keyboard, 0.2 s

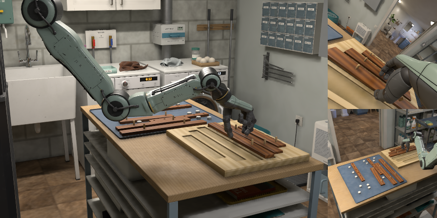R 284 509 1511, 8 100 1, 91 -8 41, 46, tips 21 25 149, 30 90 150, 8 88 150, -14 52 67. Base. Camera 568, 0 27 96, 100 0 0

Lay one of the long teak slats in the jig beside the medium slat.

> a8 r18 w26 i1 l1 x1 index 0 -2 0 middle 0 -1 0 ring 0 -1 4
